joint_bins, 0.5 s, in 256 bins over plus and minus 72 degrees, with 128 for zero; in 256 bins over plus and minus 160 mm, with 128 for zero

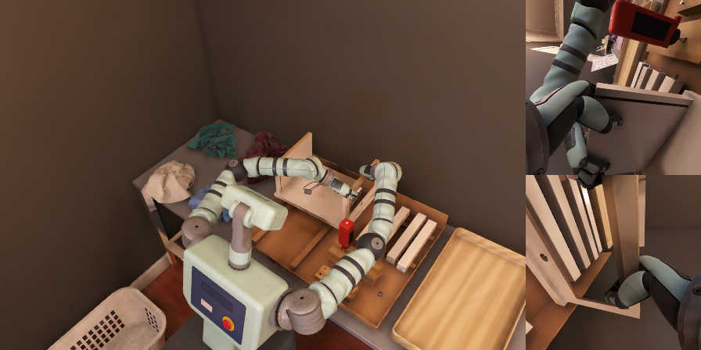R joints 103 33 -45 40 116 -73 -62, 773 -66 192, 57 7 -82, -5 100 5, 9, tips 7 27 103, 17 48 105, 3 49 104. L joints 107 44 -69 86 107 -45 -24, 627 -70 199, 49 -23 -84, 7 97 -22, 9, tips 8 -29 103, 17 -50 105, 0 -51 104. Torso joints 111. Base. Camera -333 -600 1373, 50 52 -69, 65 -75 -9

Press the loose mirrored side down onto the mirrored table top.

130 128 128 128 128 126 130 11 117 92 155 130 155 147 127 142 136 131 129 127 128 131 128 128 16 118 164 155 130 102 145 124 114 136 128 128 128 128
